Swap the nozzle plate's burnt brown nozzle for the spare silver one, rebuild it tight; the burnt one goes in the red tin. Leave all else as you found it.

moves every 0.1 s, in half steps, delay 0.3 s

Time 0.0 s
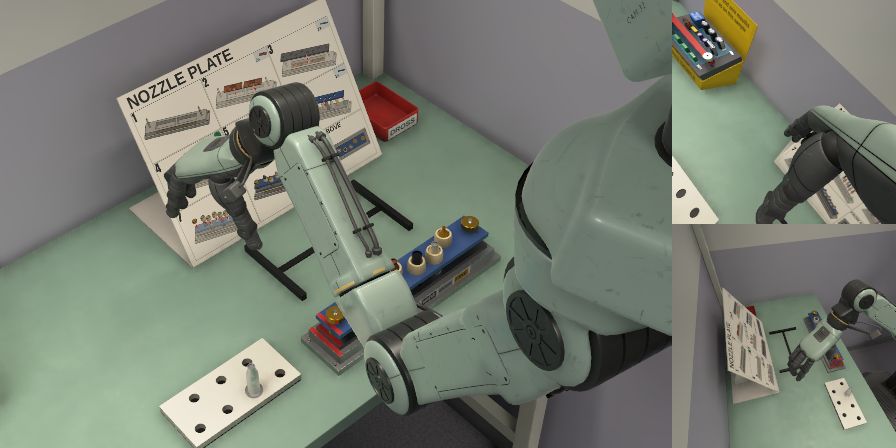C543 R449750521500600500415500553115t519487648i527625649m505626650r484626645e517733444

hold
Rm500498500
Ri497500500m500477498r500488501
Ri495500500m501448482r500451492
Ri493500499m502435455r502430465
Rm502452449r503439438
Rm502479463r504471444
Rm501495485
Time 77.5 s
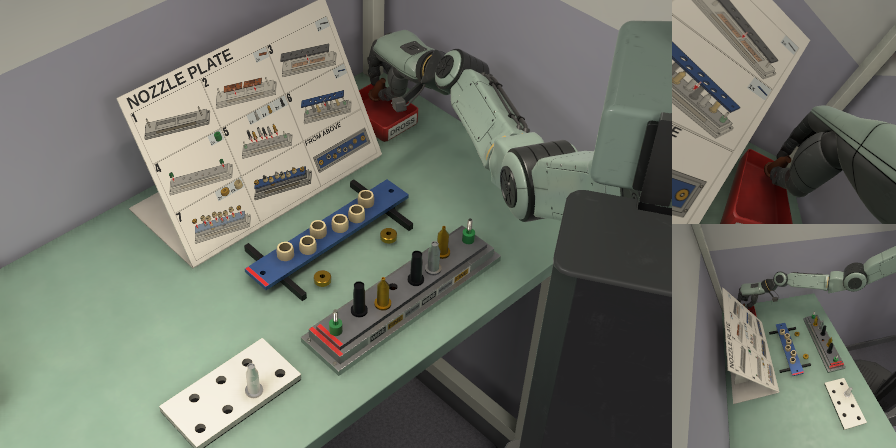C543 R512782645476588540456453576005t521537648i523568650m508554576r487552567e563730519

R500508500t500506499i500494498
R500502500t500499500i501500500
Ri501501500
hold
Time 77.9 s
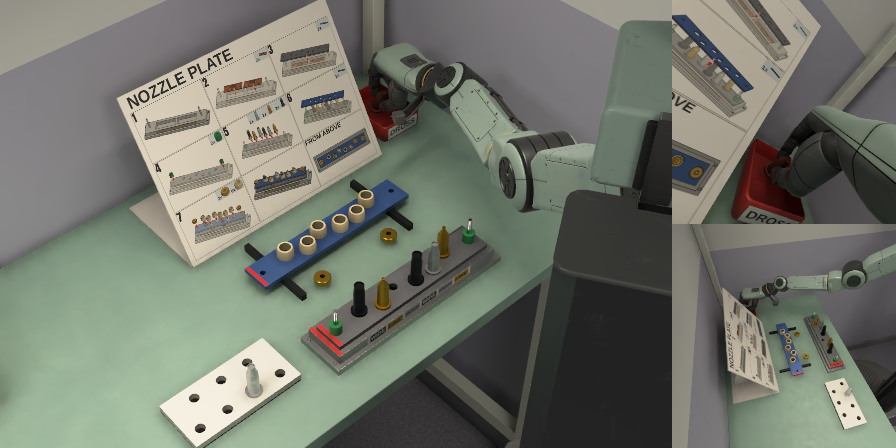C543 R513790645477588541455453576005t521537648i522568650m508554576r487552567e563728521

Rt500500499i500501500
Rt500498500i500502500
Rt500494500i499508500m500499503r500499502
Rt499493501i498511500m500499507r500498506
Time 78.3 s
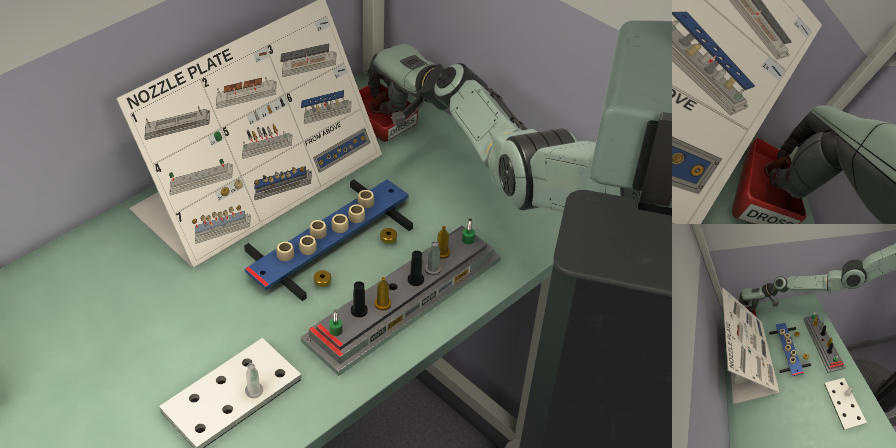C543 R513790645477588541455453576008t521535648i523570650m508554576r487552567e563727522

Ri498509500r500499506
Rm499500507r500499507
Ri499501500m499500506r500499506
Rt499500500m500500506r500498505
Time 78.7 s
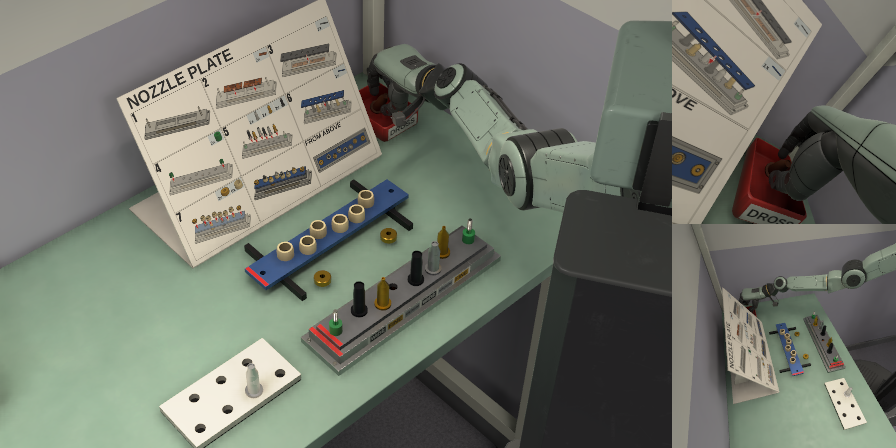C543 R513790645477588541455453576016t521530648i522577650m509553579r487550570e563727522

Rm500500503r500499503
Rt500501500m500500502
Rt500502500r500500501
Rt500503500
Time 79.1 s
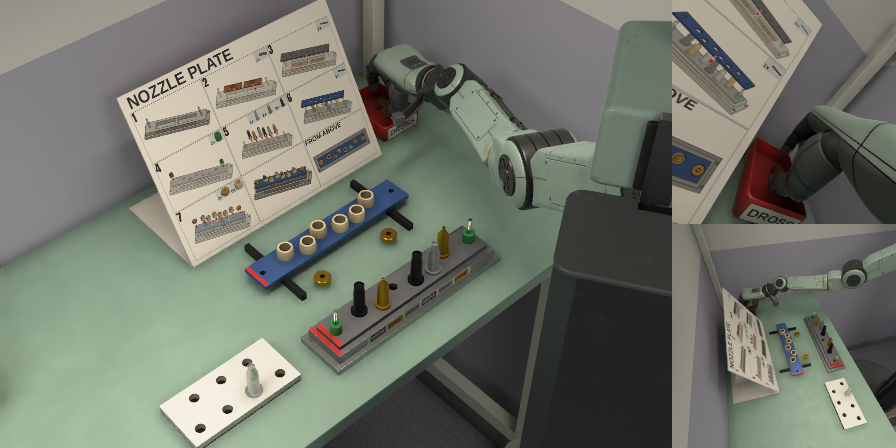C543 R513790645477588541455453576021t520527649i520582650m508552587r487549578e563727522

Rt500503500
hold
R502492497
R505484491
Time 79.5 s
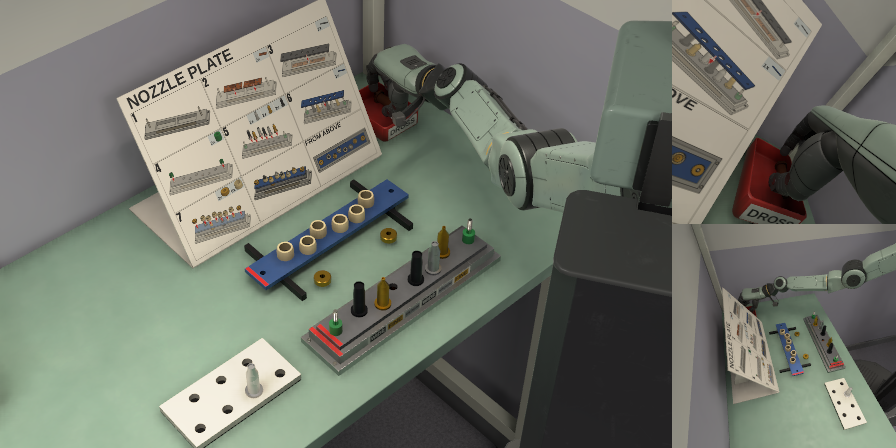C543 R513790645477588541455453576018t520529649i520581650m508552589r487548580e563727522

R508478486
R511474483
R512470481
R512470479
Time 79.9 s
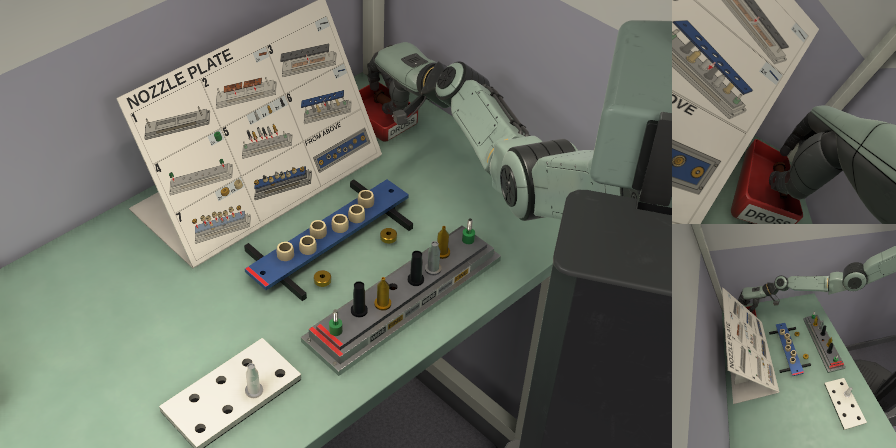C543 R513788644477588541455453576017t520531649i520581650m508552589r487548580e564730519

R513472477
R514476475
R513482480
R508490486
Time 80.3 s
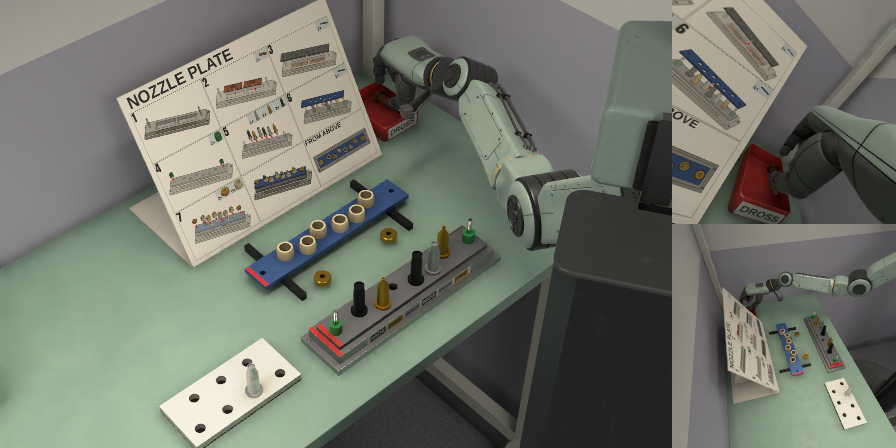C543 R516781639477588541455453576017t520531649i520581650m508552589r487548580e566738513

R505496494
hold
hold
hold
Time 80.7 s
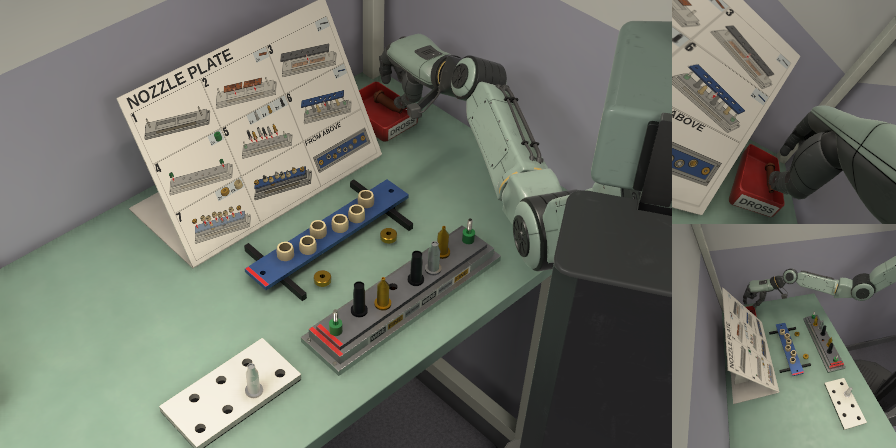C543 R518778635477588541455453576017t520531649i520581650m508552589r487548580e568742508

hold
R500490500e500492500
R500476500e500476500
R500460500e500464500
R500450497e500460500
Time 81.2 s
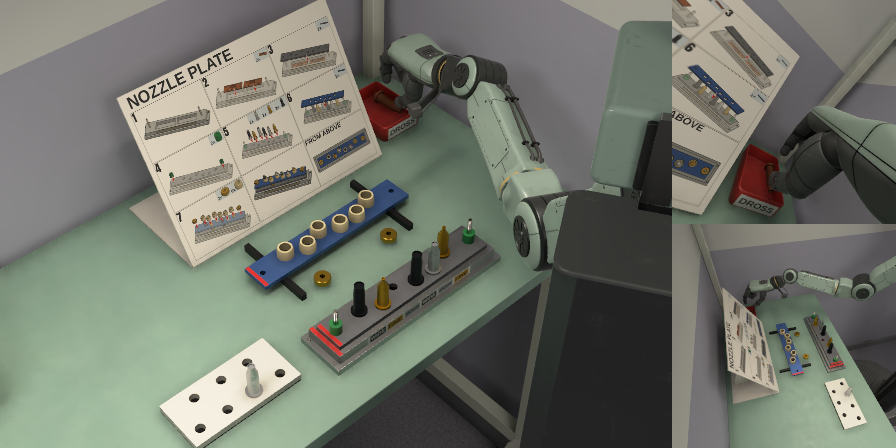C543 R518778635477588541455453576017t520531649i520581650m508552589r487548580e568743508

R500452497e500460500
R500458500e500460500
R500468500e500460500
R500482500e500470500
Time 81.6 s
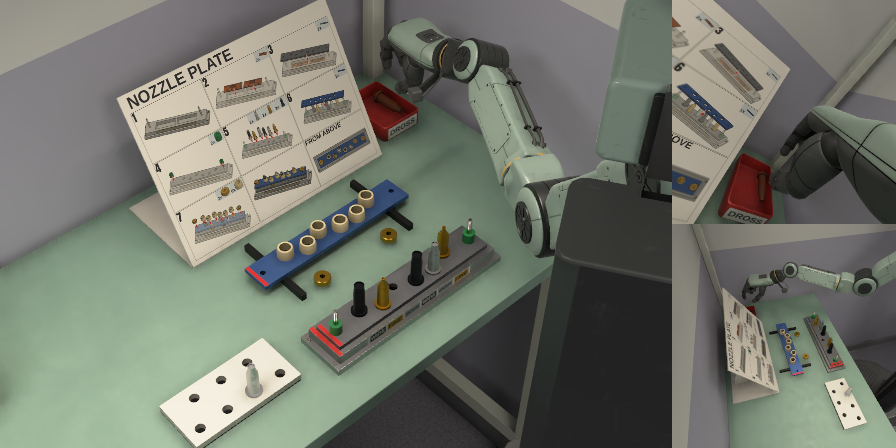C543 R518770635477588541455453576017t520531649i520581650m508552589r487548580e568736507

R500496500
hold
hold
hold
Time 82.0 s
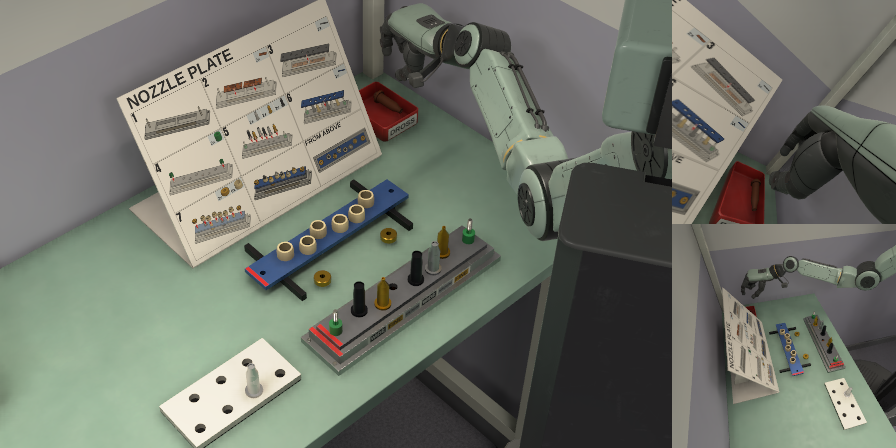C543 R518763635477588541455453576017t520531649i520581650m508552589r487548580e568728507

R503500487t500499500i500501500
R505500471498498499500t499498500i499502500
R508500448497498498500
R510498429495498496500
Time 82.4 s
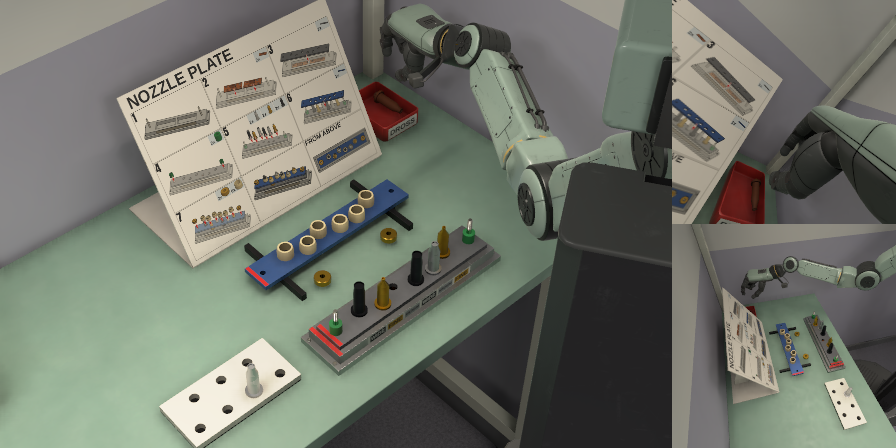C543 R518763635477588541455453576017t520531649i520582650m508552589r487548580e568728507

R509502411494498495500t500499500
R508502399494496495500
R501502394491496495500
R496502395491496495500
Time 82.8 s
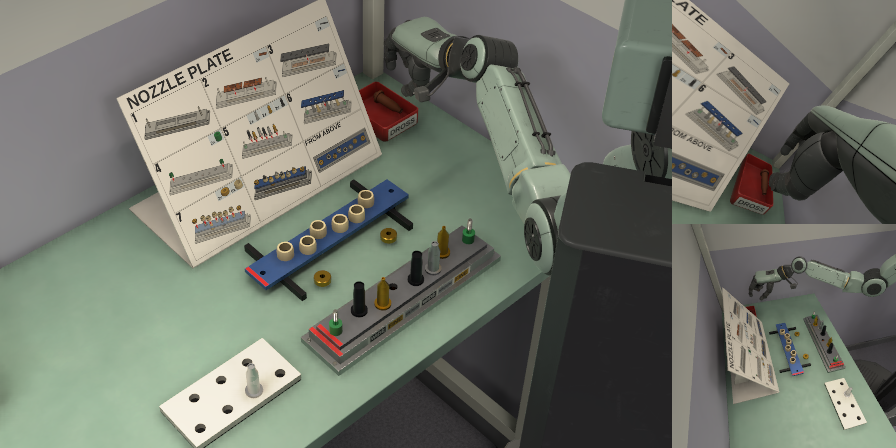C543 R520763622478590538453456577020t519529649i520583650m508552589r487548580e570735498

R492504397492496494500
R488504395492496494500
R483502395491496495500
R479504397489496494500
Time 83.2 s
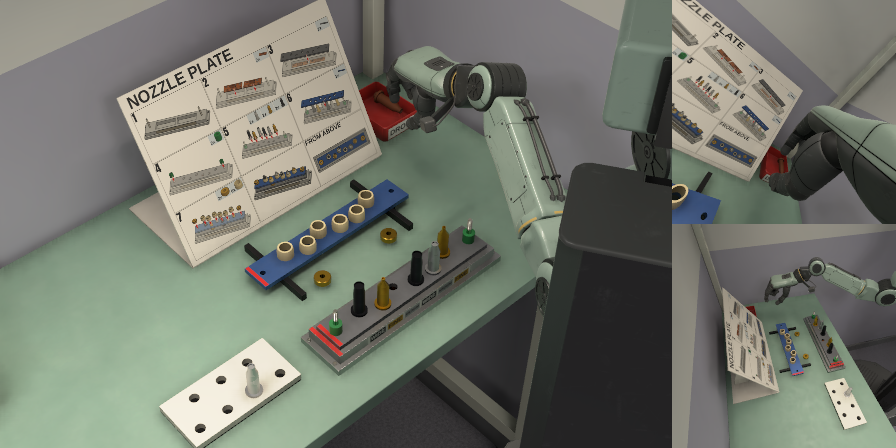C543 R521763599481592533450462578020t519529649i520583650m508552589r487548580e572744481

R476504398489496494500
R473504398491496495500
R470504398492496494500
R468502399492496494500
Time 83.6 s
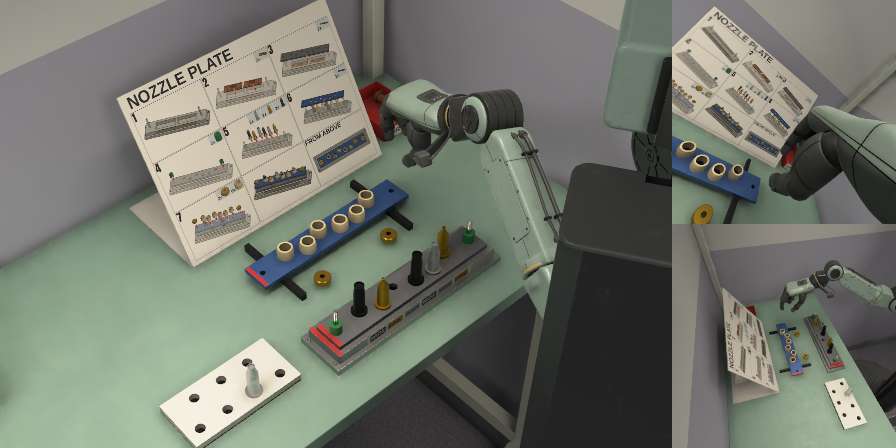C543 R517764576484595528447468578020t519529649i520583650m508552589r487548580e574749465

R462502402491496495500
R457502403491494495500
R453502405491494495500
R449504407491496495500
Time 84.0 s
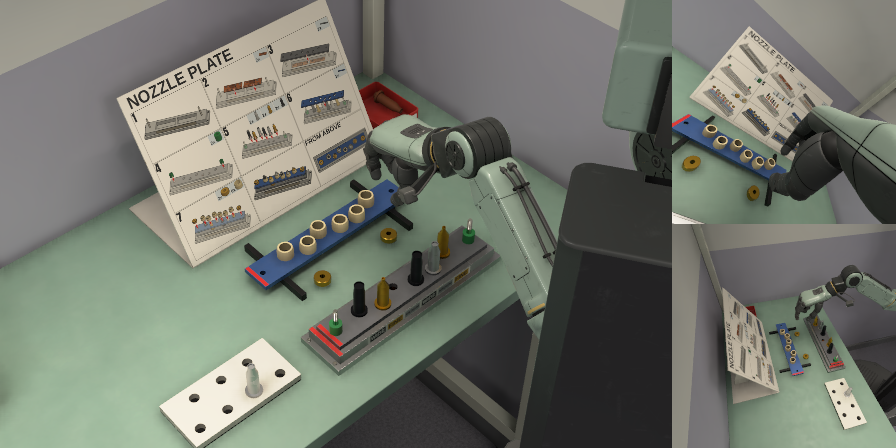C543 R511764554487597523444474579020t519529649i520583650m508552589r487548580e577751452

R443502410491496495500
R439502412491496495500
R434502416491496495500
R432502419491496495500
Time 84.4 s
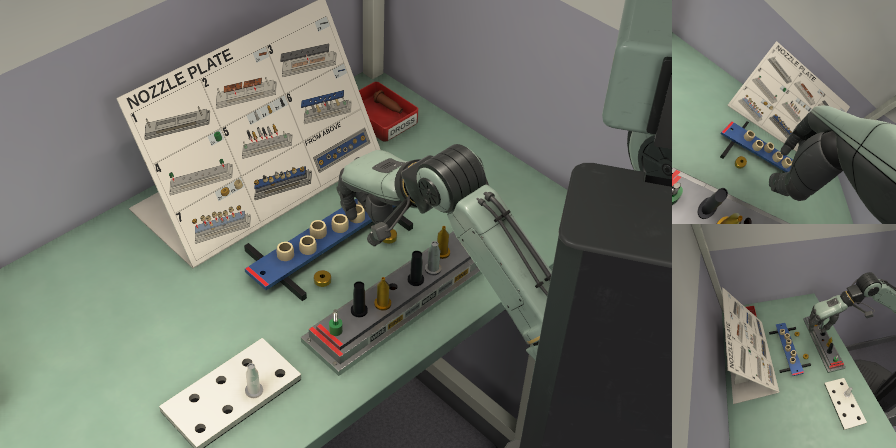C543 R501765532491598517441481578020t519529649i520583650m508552589r487548580e580752445

R432502419491496495500
R432502419490494497500
R432502419490494497500
R432506419491496495500
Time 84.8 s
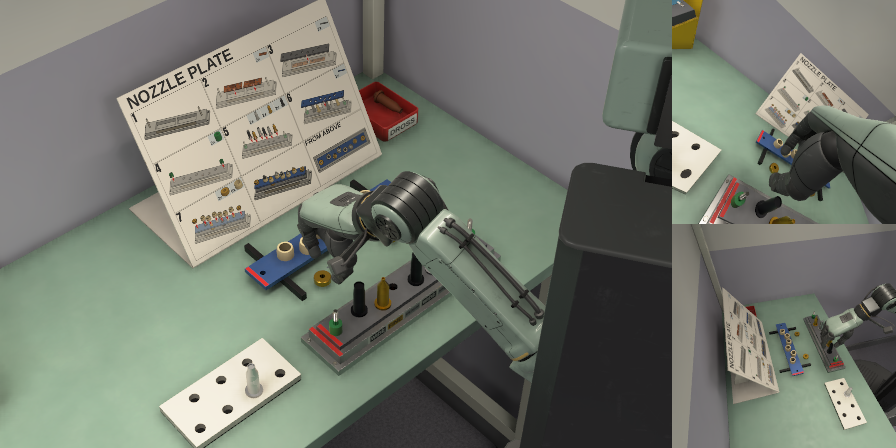C543 R489765516493599512439486578020t519529649i520583650m508552589r487548580e579752445

R433510423491496495500
R439516429491496495500
R450524443492496497500
R466530459
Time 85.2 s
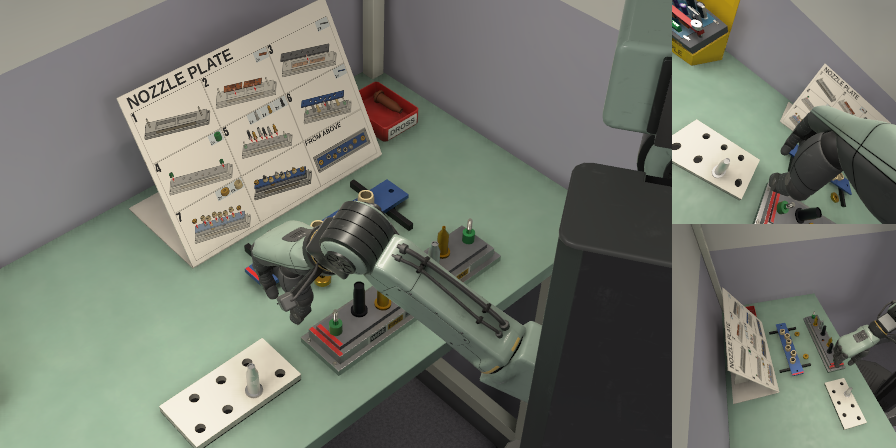C543 R475766498497600506436493577020t519529649i520583650m508552589r487548580e571751447

R480526477494498501500
R492520491
R498510499
hold
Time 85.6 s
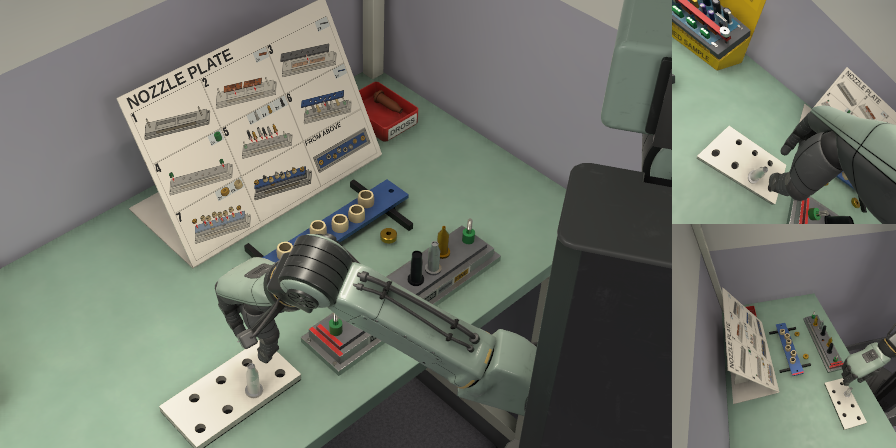C543 R463772484500600502434499575020t519529649i520583650m508552589r487548580e564750447

hold
R500514500t500501500i500499500
R500528500t500502500
R500544500
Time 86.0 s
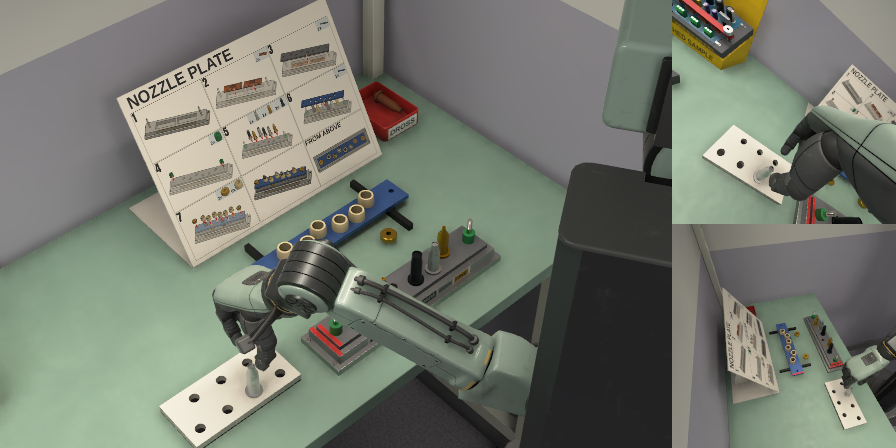C543 R463774483499600500434500575020t519529649i520583650m508552589r487548580e564750447

R500552500i500499500
R502548501
R500534500500500500500
R500524500
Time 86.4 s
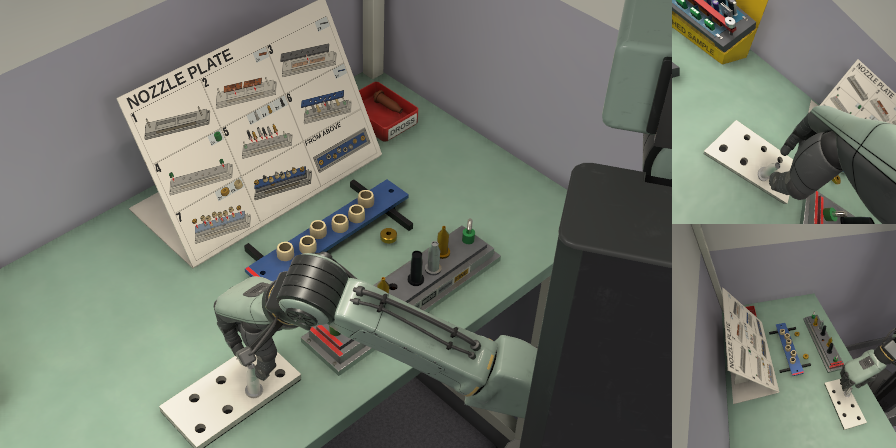C543 R463780483499600500434500575018t519530649i520583650m508552589r487548580e566750447

R500518500
R500510500
hold
hold
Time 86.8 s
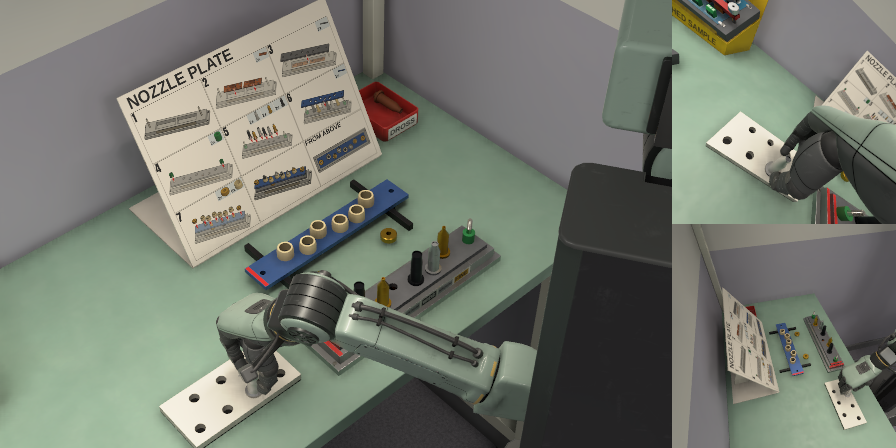C543 R463789484500600500434500575018t519530649i520582650m508552589r487548580e568751446

Rt500502500i500497500
Rt500505500i501494500
Rt500508500i501491500
Rt500510500i501492500
Rt500504500i501494500
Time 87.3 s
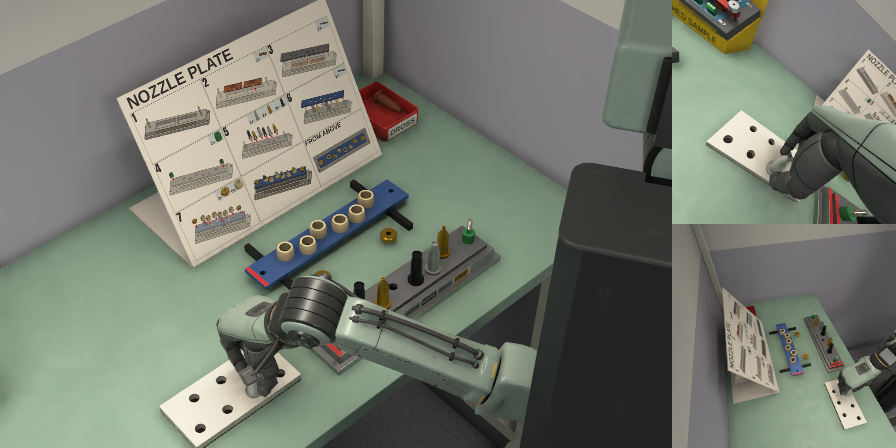C543 R463789484500600500434500575016t520531649i520581650m508552589r487548580e568751446

Rt500504500i501495500
Rt501505498i501493498m500500499r500500499
Rt501513496i502486495m500500496r500500497
Rt502519493i503481492r500500496
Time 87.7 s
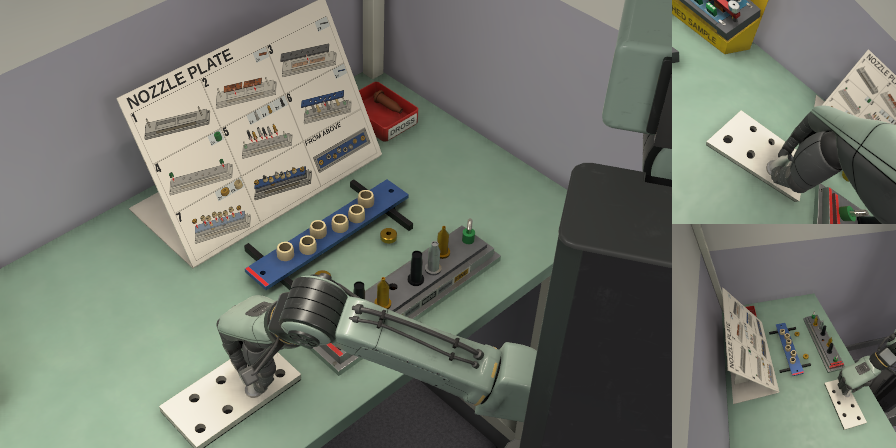C543 R463789484500600500434500575005t520539649i521573651m508552589r487548580e568751446

R500492500i503483493m500500496
R500484500t502519494i503482494m500500496r500500497
R500474500m500500496r500500497
R500470500m500500496r500500497
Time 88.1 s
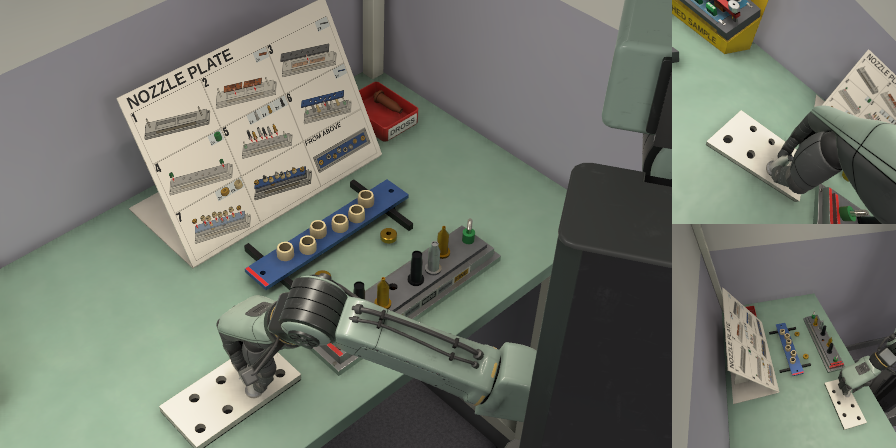C543 R463789484500600500434500575003t520540648i522571650m508553586r487548576e568751446

R500472500i502481493m500500496r500501497
R500480500r500501497
Rm500500497r500501497
R500496500m500501497r500501497
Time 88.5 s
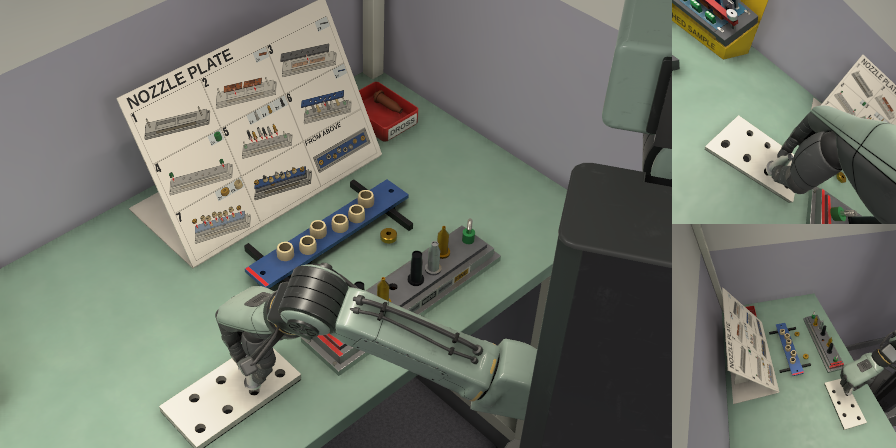C543 R463784484499600500434500575003t520540648i522571650m508553581r487548573e567751446

hold
hold
R500488500r500502499
R500470500
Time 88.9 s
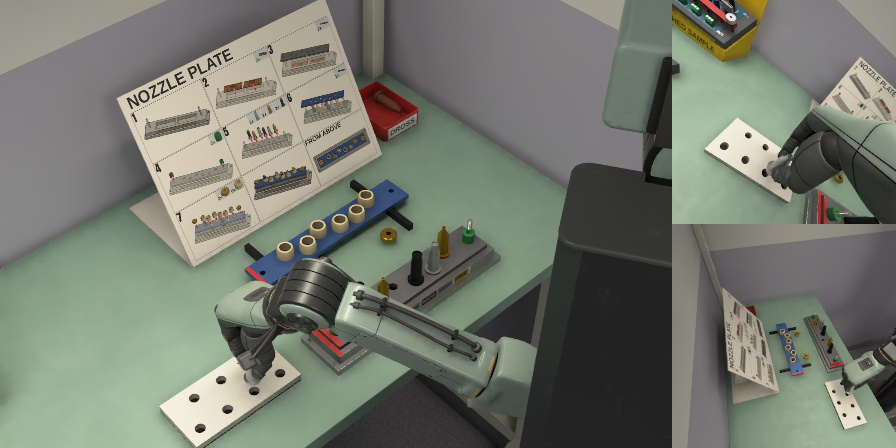C543 R463782484499600500434500575003t520540648i521571650m508553577r487550569e566751446

R500448500
R502432501
R506432505
R514442511
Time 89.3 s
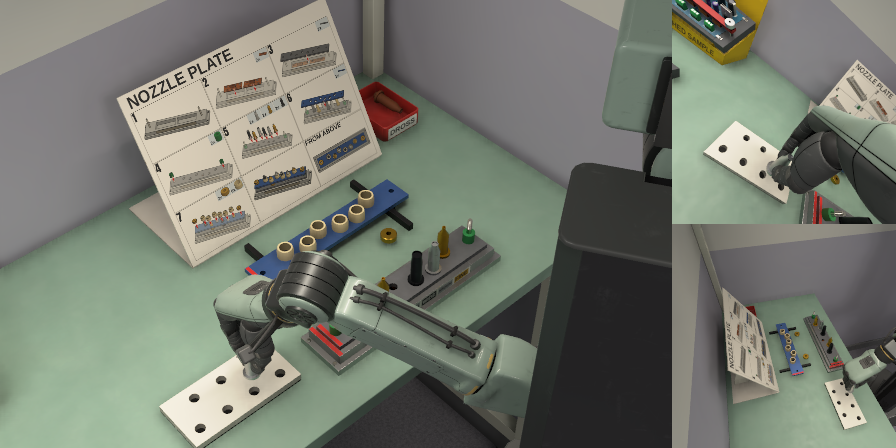C543 R463777483499600500434500575003t520540648i521571650m508554576r487552568e566750447

R526458522
R538472532
R554486545
R568496559
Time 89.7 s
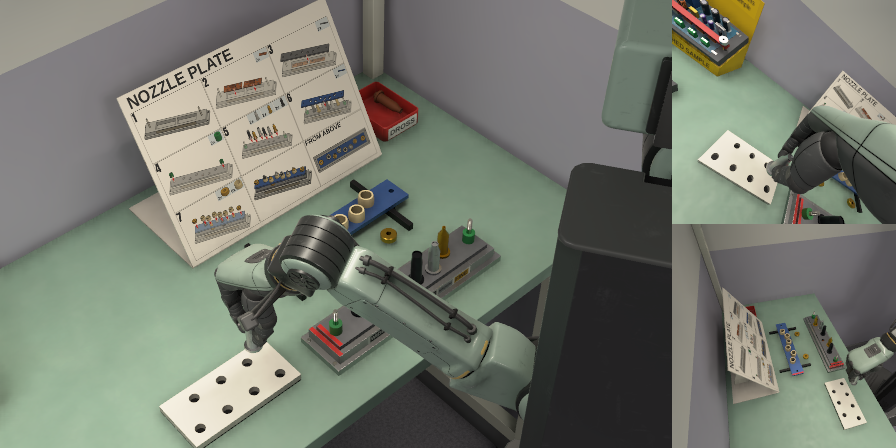C543 R464765485499600500434499575003t520540648i521571650m508554576r487552568e561750448

R578500566
R581500568
R581500568501500498500
R581500568
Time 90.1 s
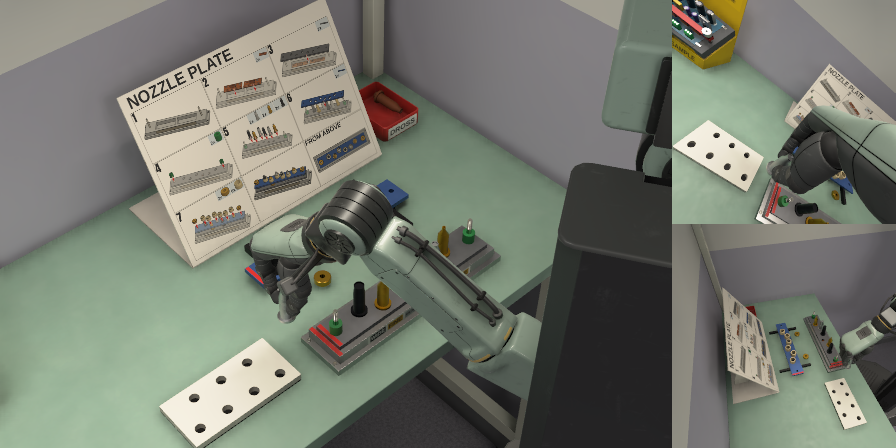C543 R477761496499600500434500575003t520540648i521571650m508554576r487552568e567750449

R580500570
R580500567
R572502561
R561504552
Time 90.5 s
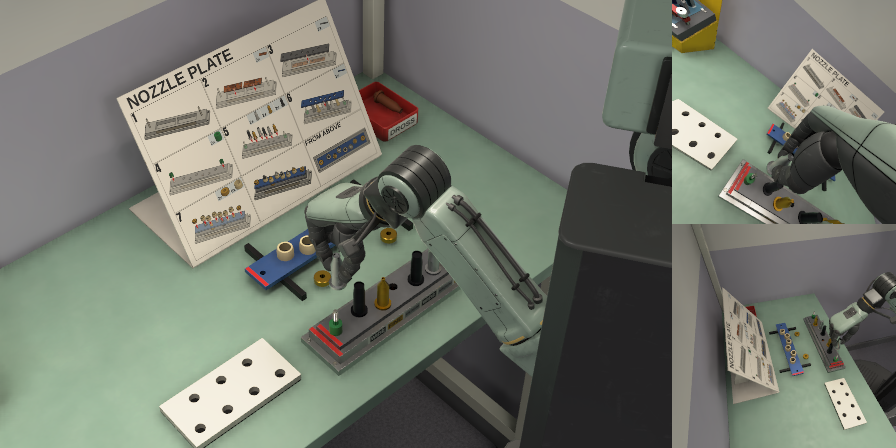C543 R495761512499600500434500575003t520540648i521571650m508554576r487552568e575751448

R548516540
R535530530
R521546519
R511556509
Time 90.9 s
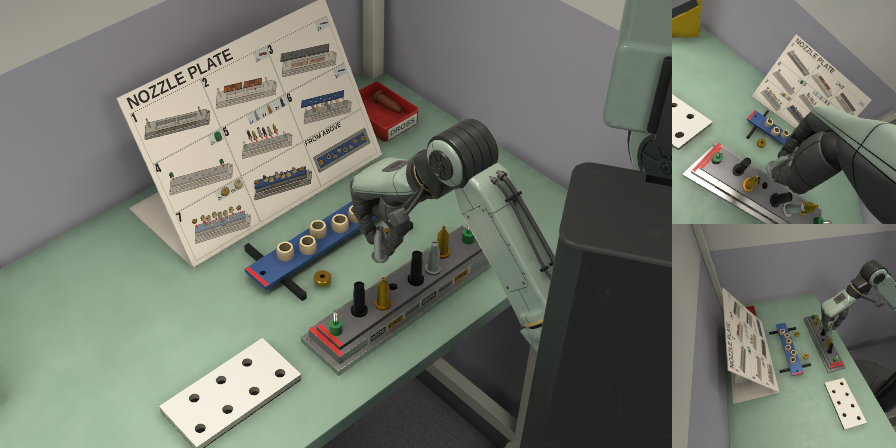C543 R510762525499600500434500575003t520540648i521571650m508554576r487552568e578752448

R504558501
R500550500
R498534499
R500522500
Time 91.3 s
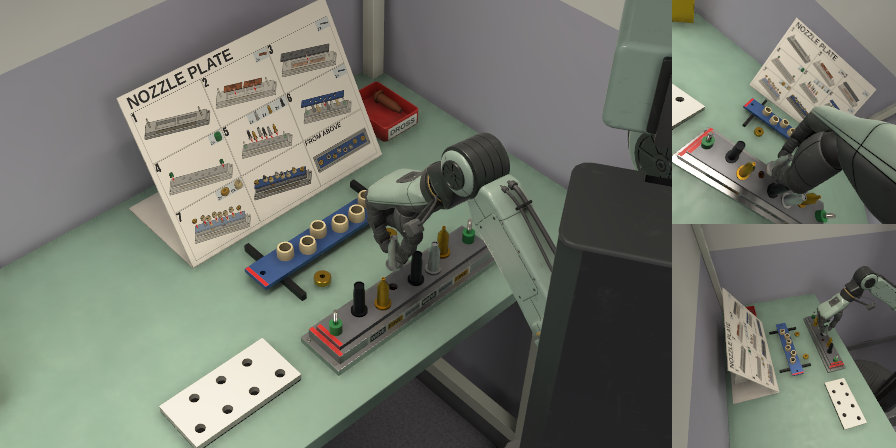C543 R514773528500600499434500575003t520540648i521571650m508554576r487552568e581752445

R500510500
hold
hold
hold
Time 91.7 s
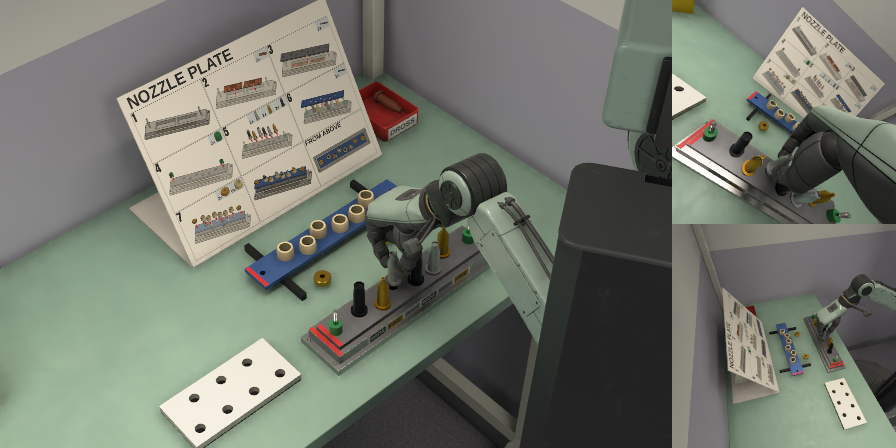C543 R514780528500600500434500575003t520540648i521571650m508554576r487552568e583752442

R499502502
R499506502
R499508502
R500512500
R500514500
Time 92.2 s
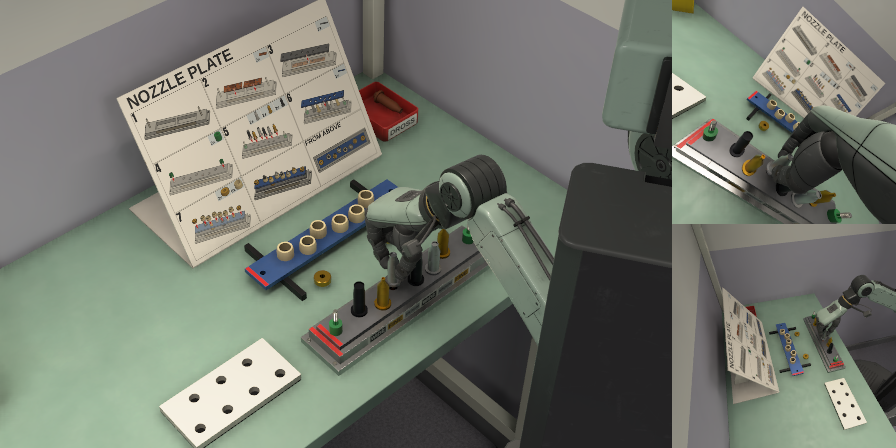C543 R514780528500600500434500575003t520540648i521571650m508554576r487552568e583752441

R500512500
hold
hold
hold
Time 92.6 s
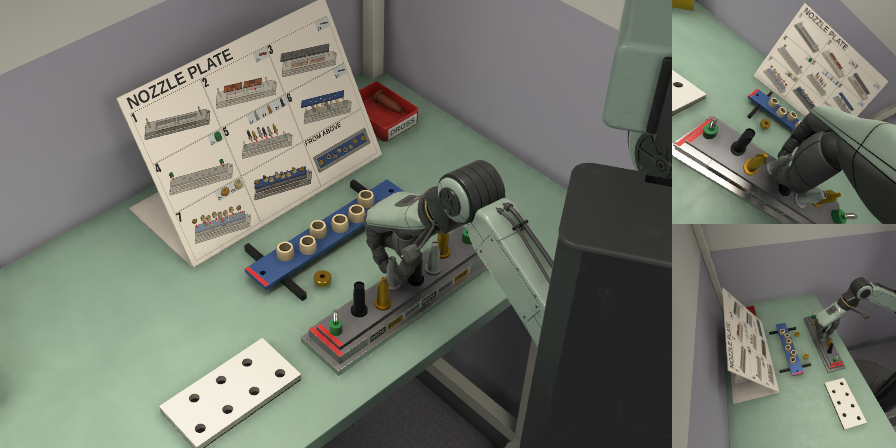C543 R514783528500600500434500575003t520540648i521571650m508554576r487552568e583752441

Rt501514496i502486495
Rt501505499i501495499
Rt500499500i500501500
hold
Ri500501500
Rt500500499i500501500
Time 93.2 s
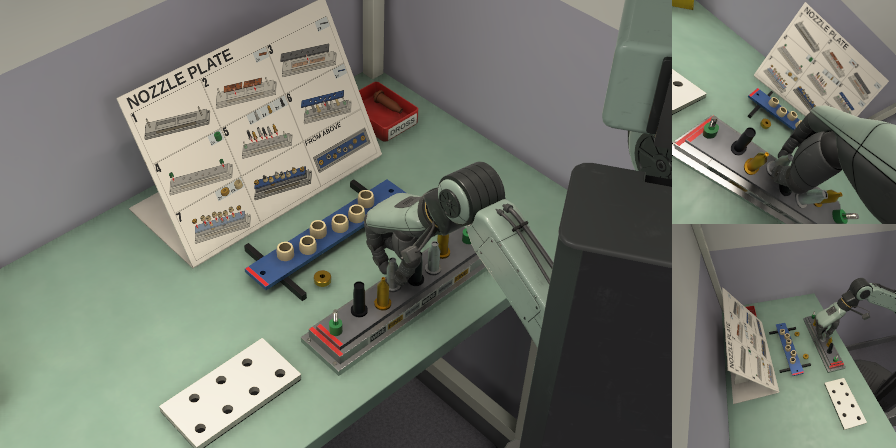C543 R514783528500600500434500575004t520539649i521571650m508554576r487552568e583752441

Rt500498500i499503500
Rt500493500i499508499m500499503r500499503
Rt500490500i498510499m500497505r500499506
Rt500492500i499508500m500499509r500499506
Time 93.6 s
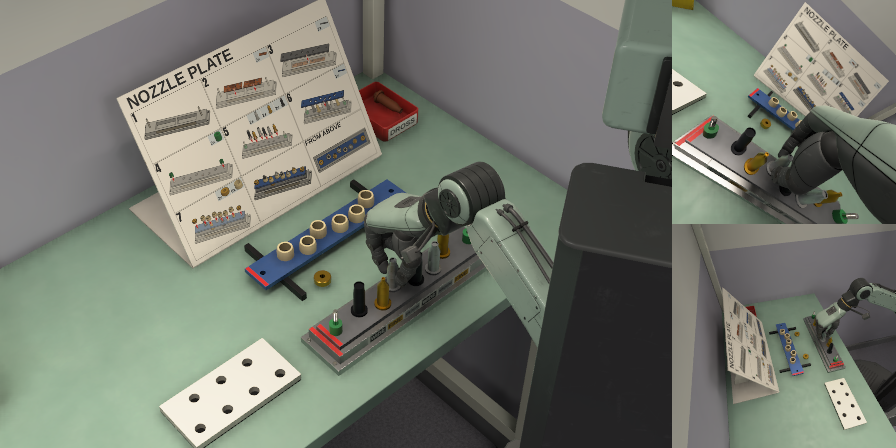C543 R514783528500600500434500575007t519538649i521573651m508554576r487552568e583752441

Rt500496500m500501506r500499506
Rm500500504r500498505
Rm500500503r500498505
R501490498m500500503
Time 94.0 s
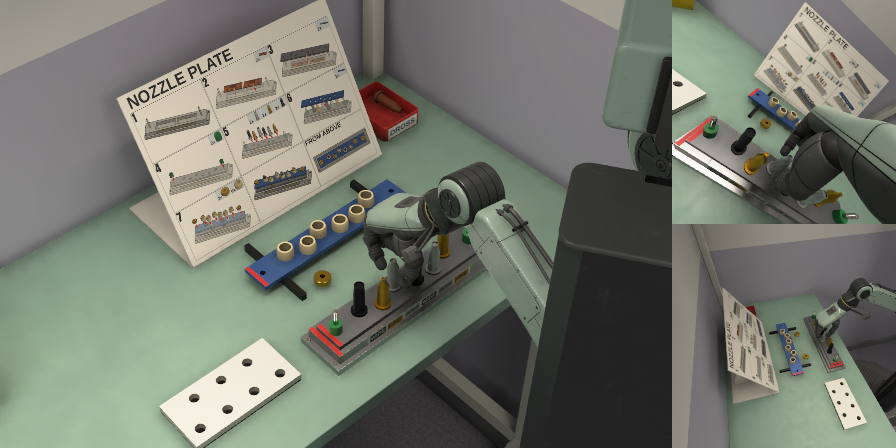C543 R514783528500600500434500575019t519529648i520583650m508551582r487551573e583752441

R501476498m500500503
R500464500m500500503
R499458502m500500502
R495456506
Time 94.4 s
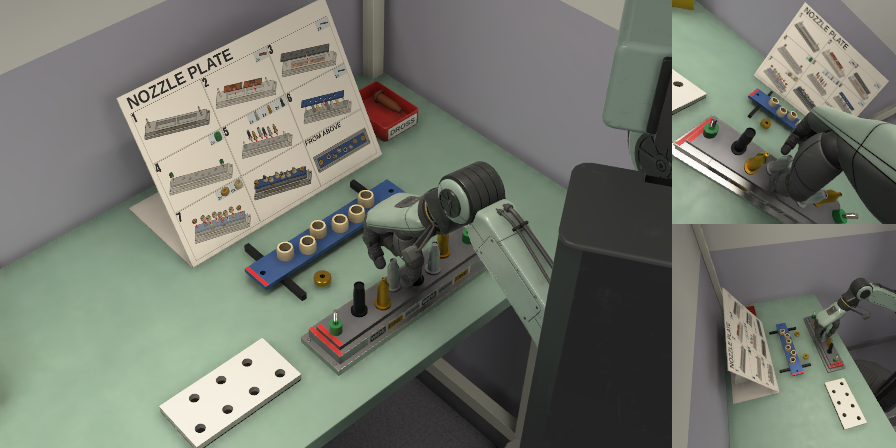C543 R514783528500600500434500575021t519528648i520584650m508552586r487549578e583752441

R491458511
R486466522
R477476533
R468488544
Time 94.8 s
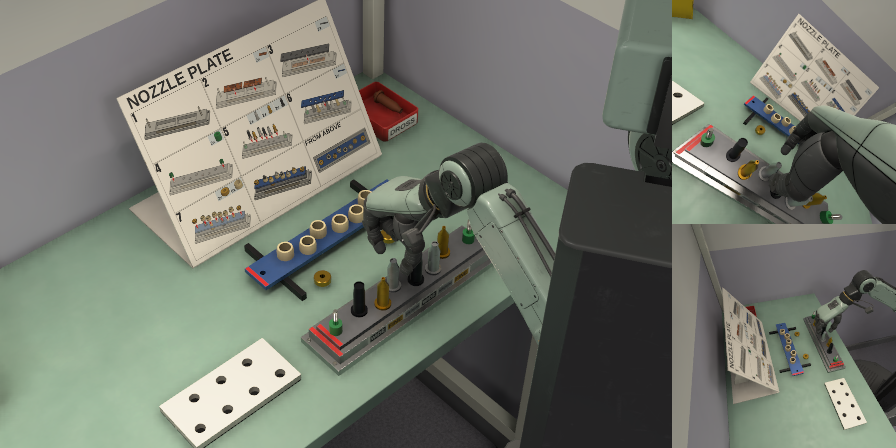C543 R514774529500600500434500575021t519528648i520584650m508552589r487549579e581752444

R464496553
R456498567
R448498576
R448498573502498501500
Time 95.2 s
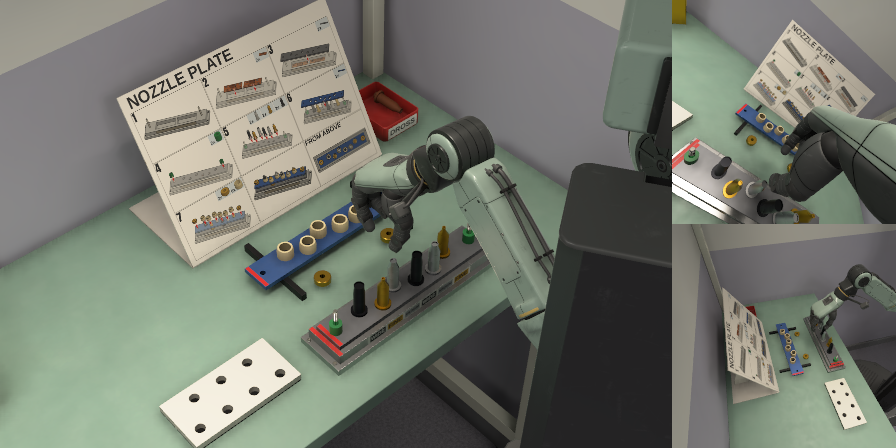C543 R509769535500600500434500575021t519528648i520584650m508552589r487549579e575751453

R453500567
R463502554
R470506545
R476518534
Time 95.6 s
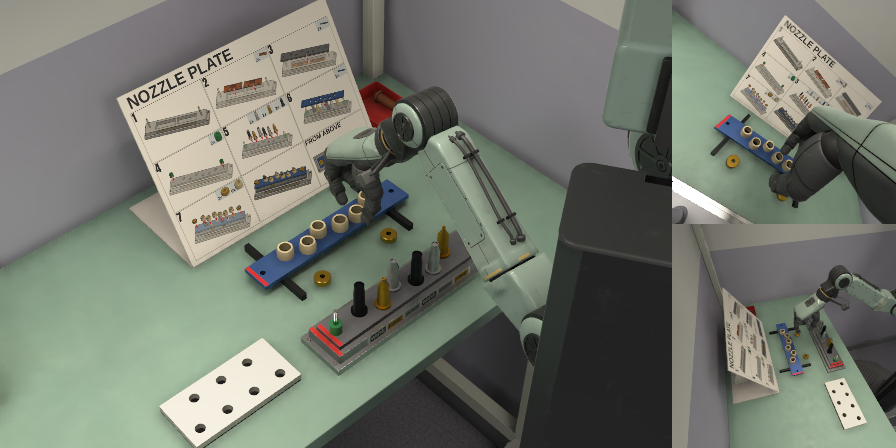C543 R498768551500600499433501574021t519528648i520584650m508552589r487549579e565747467

R482528526
R489538517
R495542506
R499536502
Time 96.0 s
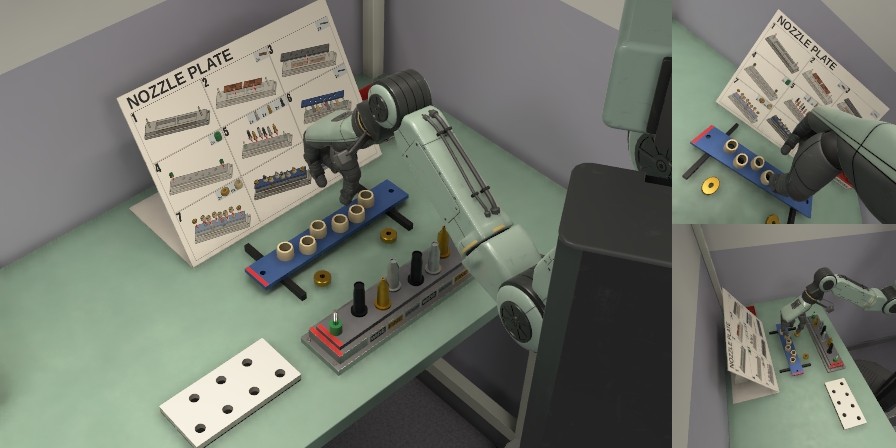C543 R491770561500600499433501574021t519528648i520584650m508552589r487549579e560744476

R500522500
R501510498
hold
R500500500
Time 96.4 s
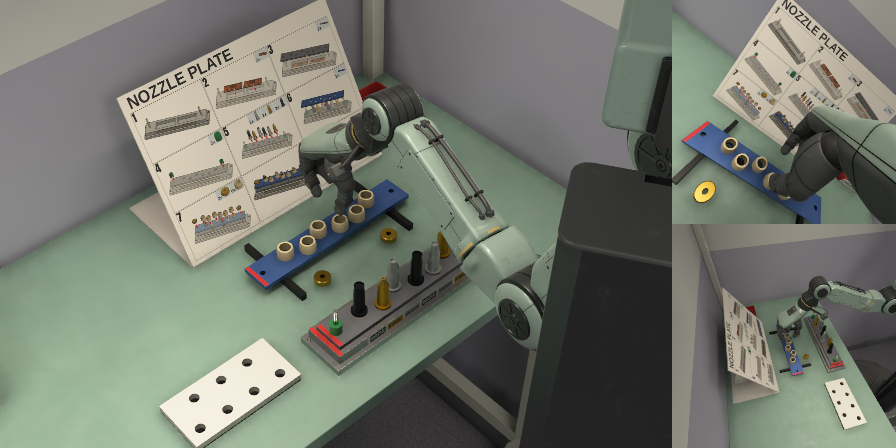C543 R489778564500600500433500574021t519528648i520584650m508552589r487549579e559744476

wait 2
Rt500496501i500506501m499501505
Rt500484502i502517502m498505524
Rt500470501i505529501m497529549
Rt501466499i507531499m499557554
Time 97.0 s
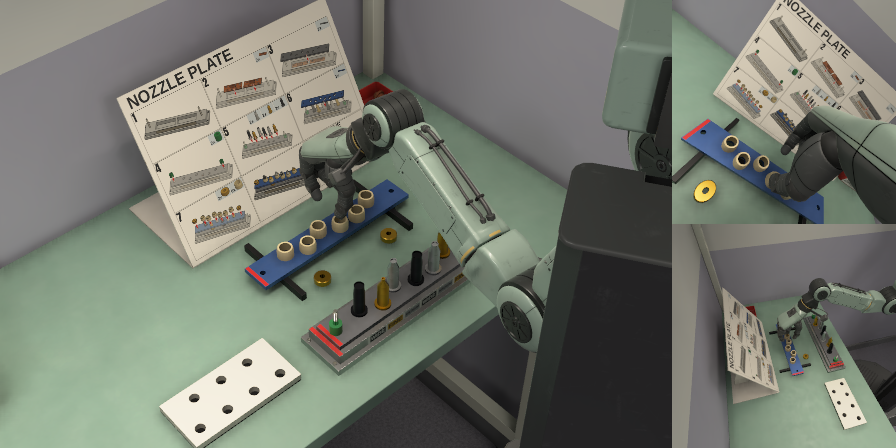C543 R489780564500600500433500574021t519528648i520584650m508552589r487549579e560744475

Rt500474497i506521498m502567535
Rt500486497i506513497m502544510
Rm502522500
hold
